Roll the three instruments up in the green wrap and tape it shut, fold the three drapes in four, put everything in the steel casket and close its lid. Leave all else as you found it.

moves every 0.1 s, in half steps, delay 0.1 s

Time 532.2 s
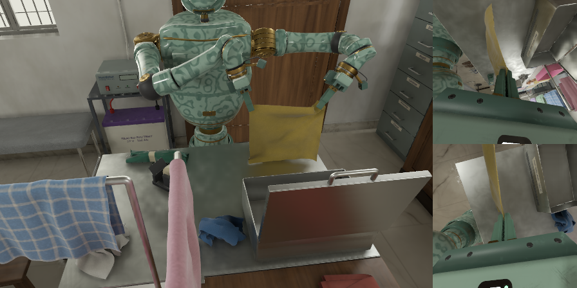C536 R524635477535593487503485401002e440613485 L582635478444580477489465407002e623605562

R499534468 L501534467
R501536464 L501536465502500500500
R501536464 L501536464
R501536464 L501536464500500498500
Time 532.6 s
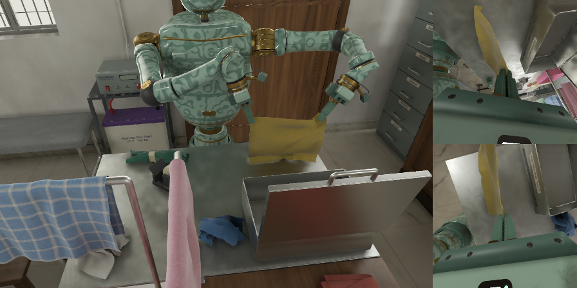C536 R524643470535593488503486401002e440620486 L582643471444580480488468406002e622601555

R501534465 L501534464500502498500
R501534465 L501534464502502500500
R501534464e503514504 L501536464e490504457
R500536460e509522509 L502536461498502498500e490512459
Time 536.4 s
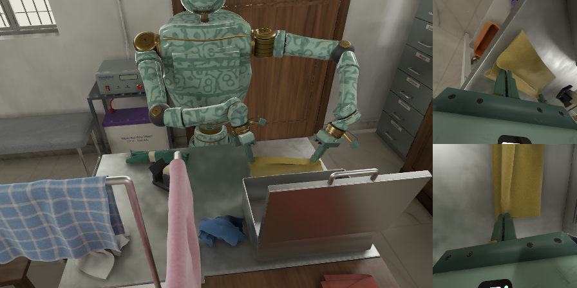C536 R526693477528593477527469409002e440649499 L586693476458590490423459450002e620610545

hold
hold
R500500500
L500500500498502500500
R500496500492504499500 L500498500493508507500
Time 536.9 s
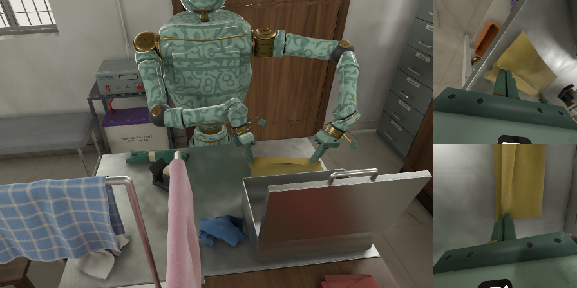C536 R526694477528593477527469409002e440650500 L586694476458590490423459451002e620610545

R500494500484508498500 L500496500486514514500
R500494500479510497500 L500494502481516519500
R498492498477510497500 L500494502481518519500
R498492500479510497500 L498492500481518519500
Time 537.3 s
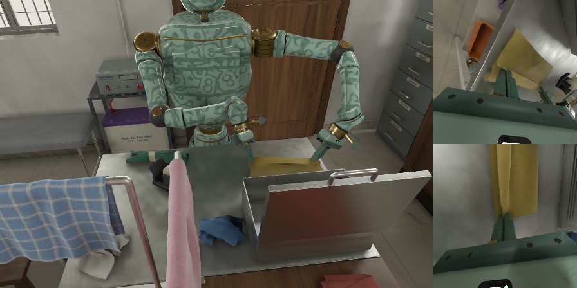C536 R526693477528589465522458412002e439651500 L587693477447584485424446464002e620611547

R498494500479510497500 L498492502483518519500
R500492500479510497500 L501492504483518519500
R500492500479510497500 L498492500481518519500
R500494500482510499500 L496494501484516516500e497520496
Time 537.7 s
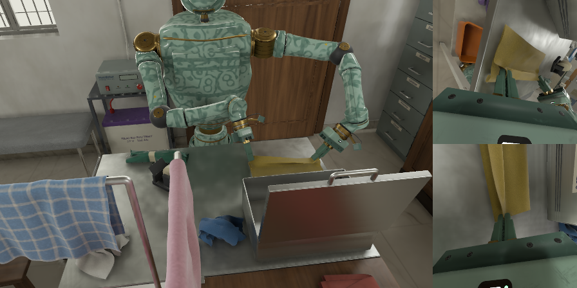C536 R526691477527582449514444418002e440653502 L587691477434573483429431483002e620612548

R498494500486508498500 L498494500488514512500e497534507
R498494500488506498500 L500496502490512512500e496542513
R498494500486506498500 L499494504488512514500e494548513
R498494500482508499500 L498492502484514516500e488560516
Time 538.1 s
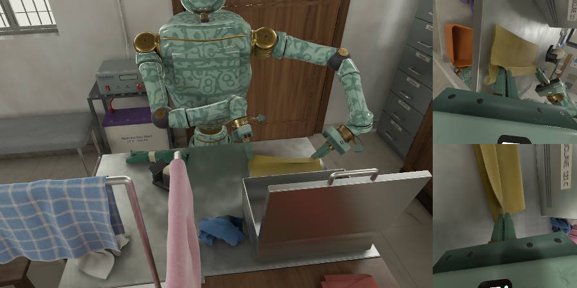C536 R526690477525575439509436424002e441655504 L586691477425564484436423497002e620618549

R498494500486508498500 L502494502486512512500e488552512
R500496500492504499500 L503498504
hold
hold
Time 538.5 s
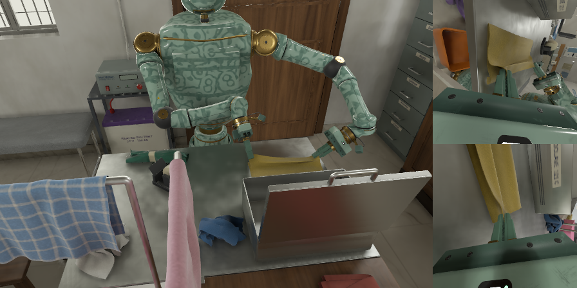C536 R526689477523570432505429430002e442656505 L587690478420557484441419507002e618628551

hold
hold
R496498501 L502498500500500502500
R494498501 L504496499
R492496501 L504494499
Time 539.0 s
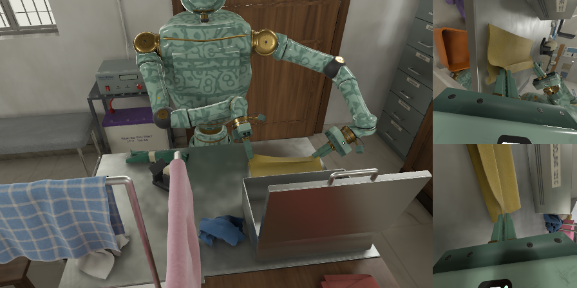C536 R525689477523569432505429430002e442656505 L587690478419557484442419507002e618628551

R492496501 L506494499e498506502
R492496501 L506494501e498510502
R492498501 L506496501e499508504
hold
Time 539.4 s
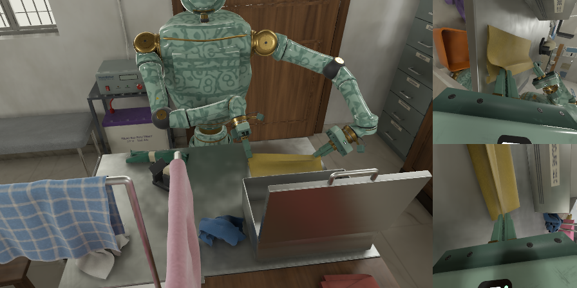C536 R525689477523569432505429430002e441656505 L588689477419556484442419507002e618629551

R494500499
R496498499500502502500 L506498501
hold
hold
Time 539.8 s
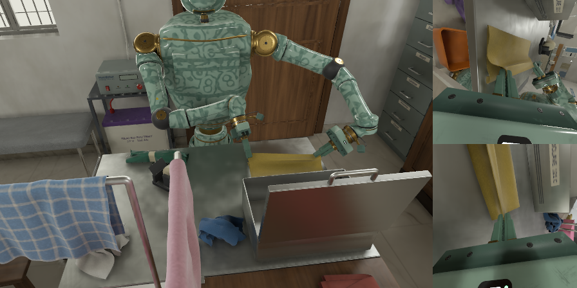C536 R524688477523570432505429429002e440657505 L588688477419556484443418507002e617630551

hold
R494500499 Le497512505
L504498501e491528509
L504500501500500498500e487536510
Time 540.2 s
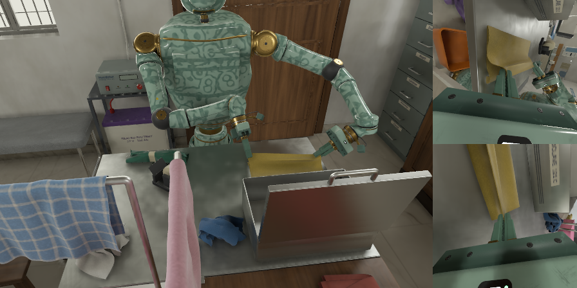C536 R524688477523570432505430429002e440657505 L588688477419556484443418507002e617631552

Le483540509
L504500499e481544507
Le477546505
Le474546502
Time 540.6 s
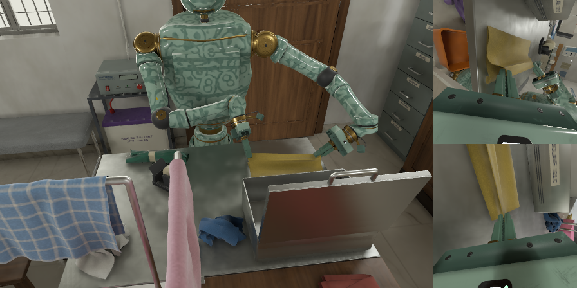C536 R524688477523570432505430429002e440656505 L588688477419556484443418507002e613640554

L502498502e471546498
Le469546494
Le466544489
Le463542485
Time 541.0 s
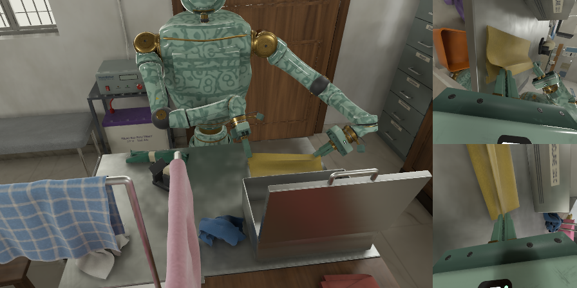C536 R524688477523570432505429429002e440656505 L588688477419556484443418507002e607650554

Le463540481
Le463536479
L504498499e464530477
R496496499502500500500 L504492499502498500500e471522480
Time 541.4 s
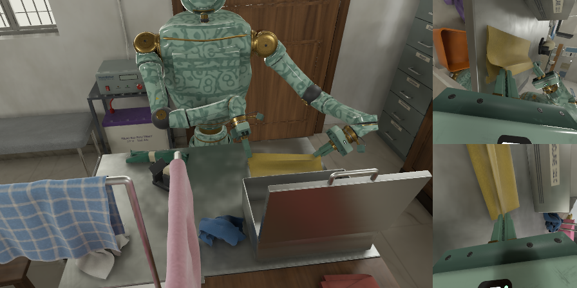C536 R524688477523570432505430429002e440656505 L588688477419556484443418507002e599659550

R495480497508500501500 L502478502510490501500e492508497
R495462495512500500500 L500462500518480501500
R495456497514500500500 L500454500521478503500
R495456497514500500500 L500454502521478503500
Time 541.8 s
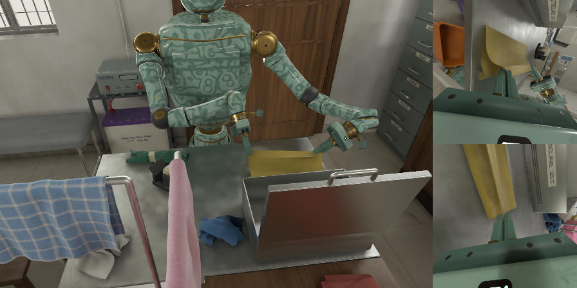C536 R524683476524574437505434425002e440655504 L588683477420556481444418494002e596661550

R497456494514500500500 L500454502521476505500
R497456494514500500500 L500454502521476505500
R497456496514500500500 L500454500521476505500e516484516
R498454498514500500500 L500452502519476503500e514486516
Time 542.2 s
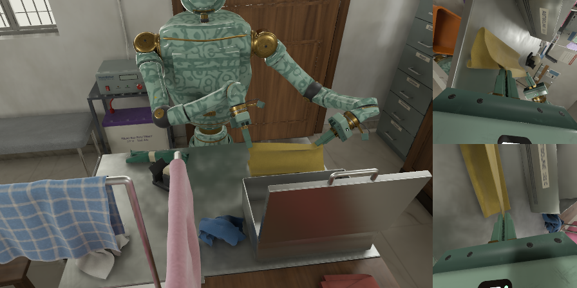C536 R524674476525580446505443418002e442653503 L587673477421557476449419472002e601657554

R496448503516502500500 L499446506515476504500
R495442509516502500500 L499440510513476504500
R496438513516502500500e515462478 L500438512513474504500
R496440513516502500500e502438457 L498438512513474504500
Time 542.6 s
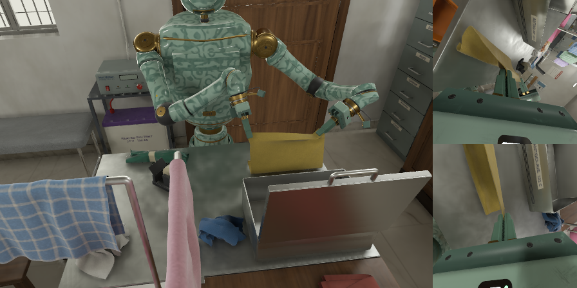C536 R524662477526586456504453412002e445650502 L587662479425558469459421454002e605654559

R496440513516500498500e493420451 L498438512513476506500
R496440513518500497500e494424458 L498438512513476506500
R496440513518502499500e495426466 L498438512513474504500
R496440515516502500500e493422469 L498438514511476505500
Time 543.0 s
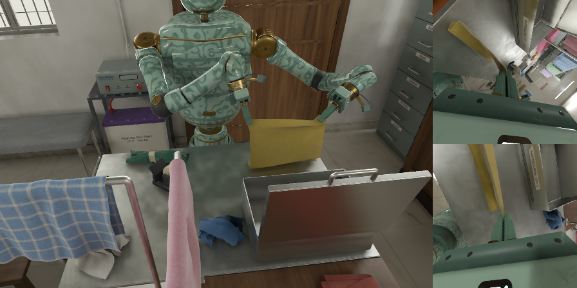C536 R523649479528590466503464407002e445636493 L586649481429559461472425440002e609649565

R497442519516500498500e492428475 L499440520509482505500
R498444525514498498500e498442484 L499442524507484503500
R498444529514500498500 L500442526507486503500
R498444529514500498500 L500444526507486505500
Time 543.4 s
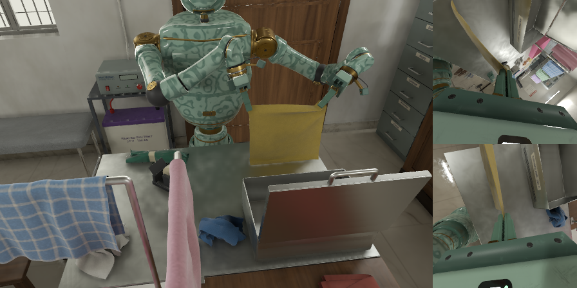C536 R523637483529592476502474404002e444621488 L586636485433559455483429432002e612643569

R498444527514500498500 L498444527507486505500e510480513
R499452522512500498500 L498452525507488503500
R500474512 L500472512
R499494504 L500494502
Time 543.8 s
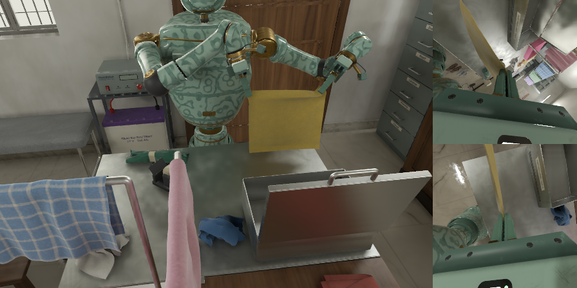C536 R523627488531594483502482402002e444610486 L586626490436559452491431428002e614639573

R500504498 L502502498
R499508492 L501506494
R499514480 L501512482504500501500
R499520468 L501518467509502505500
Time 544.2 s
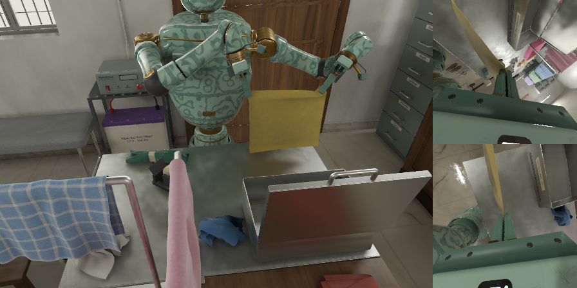C536 R523627487531594484502482402002e444610486 L586627489436560452491432427002e614638572

R500522460e501534504 L502522459509504505500e510484472
R500522460500500500500e503536506 L502522459509504505500e507488467
R500522460 L502520461509504505500e507484467
R498522460 L502520461508504503500
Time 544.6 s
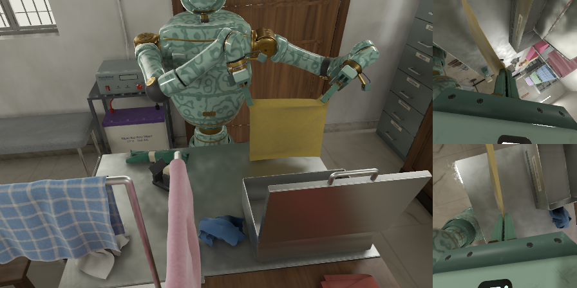C536 R523631480531594485502483401002e445617487 L586631482432560458492436423002e617635567

R498524460 L502522459508504503500
R500524458 L502524459508504501500
R500524458 L502524459508504501500
R500524460 L504522461508504501500
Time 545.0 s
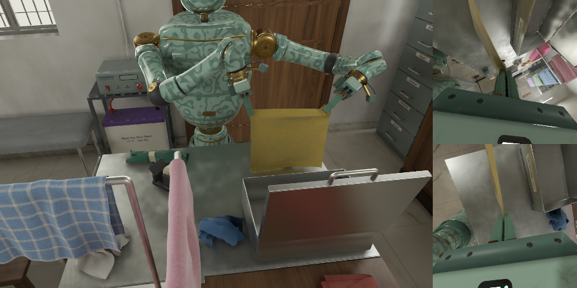C536 R523637470531594485502483401002e445622488 L586637472428561466489442419002e619628560

R500524460 L504522461508504499500
R500528458e512524510 L504524459508504499500
R500532458 L504530457
R498536458 L502536459502502500500
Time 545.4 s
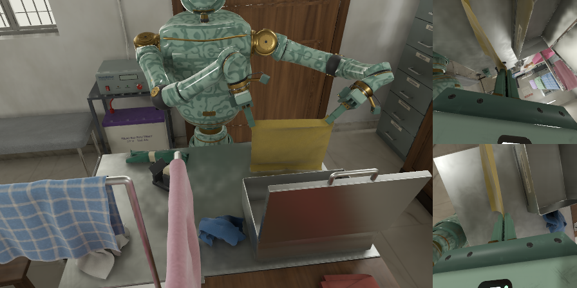C536 R524643461531594485502483401002e447626490 L587642463427562473486447416002e618625549

R498536460 L502538461504502497500
R500538460 L502536459504502497500
R500538458 L502536459502502498500
R498540458 L502536461502502500500
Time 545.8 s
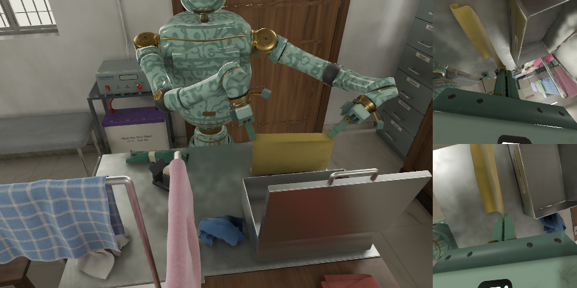C536 R524651452531594485502483401002e449629492 L587651454426563476484449415002e613631538

R498542460 L502538461
R498544460 L502540461500500498500
R498544460 L502542461
R499538464 L503536465
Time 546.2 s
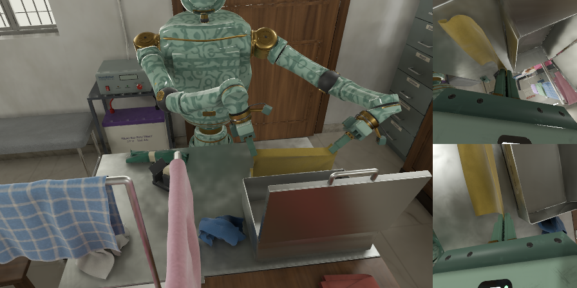C536 R524659445531594485502483401002e451630493 L587658447425563478483450415002e607634527

R497520478 L501520482
hold
hold
R498500500
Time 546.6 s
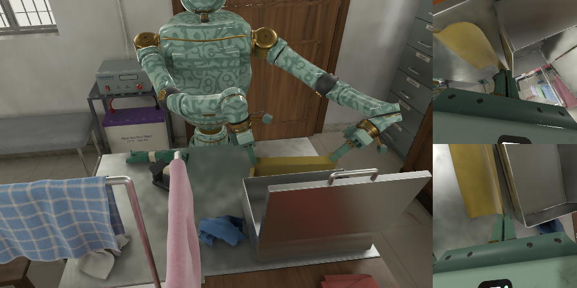C536 R524664440531594484502483402002e453629493 L587664442426563478483450415002e603634522

hold
hold
hold
R502512512492500501500 L504506514492506497500
R507522523484500504500 L505518523483514494500
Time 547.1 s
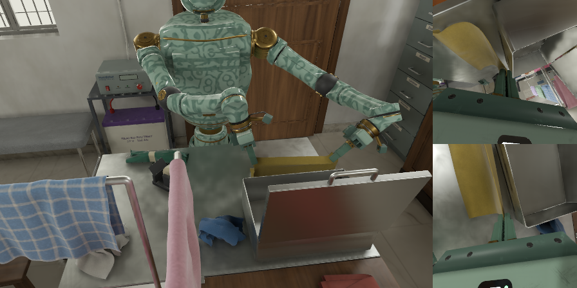C536 R524664440531594484502483402002e453629493 L587664442426563477483450415002e603634522

R510526529480500505500 L506522529479516493500
R508524527480500505500 L506522529479518493500
R504526530482500503500 L505524532481520493500
R503526532482500503500 L503524532481522493500
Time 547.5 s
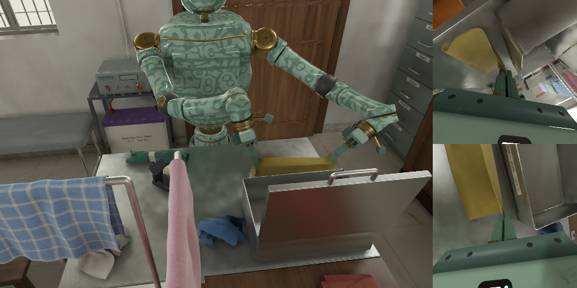C536 R526668445529592473503471404002e450637495 L588668446426563477473441424002e605638528

R503526532482500505500 L501524532479522493500e499524524
R503526532482498505500 L501526532479522495500
R501526532482498503500 L503528532481522495500
R500526530482498503500 L502526530481522493500
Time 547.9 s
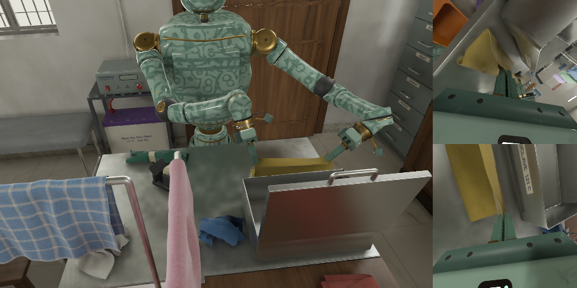C536 R527675452526588460504457410002e447645498 L589674454426563479458431441002e605643534

R502526528482500503500 L502526528479522493500
R501526524484502504500 L501524524479522493500
R501526522484502504500 L501524522481522493500
R499524520484500502500 L499526522481522493500
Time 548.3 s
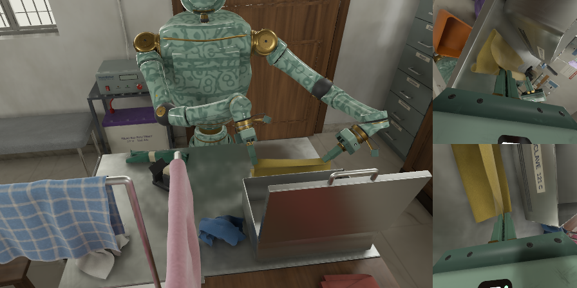C536 R527681458524582449505446416002e445651502 L589680460426564481446425461002e605646538

R499524520484500502500 L499524520481522493500
R499524520484502502500 L501524520481522493500
R501524520486502502500 L501524518481520493500
R501524518488500500500 L501526518481518493500
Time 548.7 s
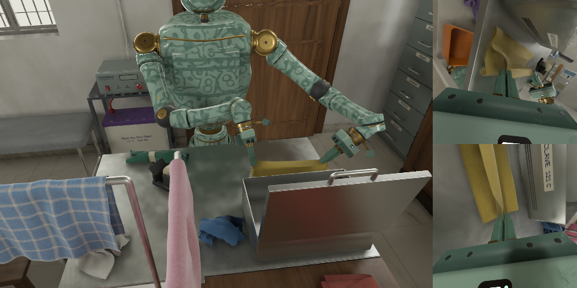C536 R527686462522576439506436423002e444655505 L589686464426565484437424482002e604649541

R498524516490500499500 L500524516481518493500
R498522514490500499500 L500522514483516494500
R497514510494500499500 L499512508491510495500
L501504504
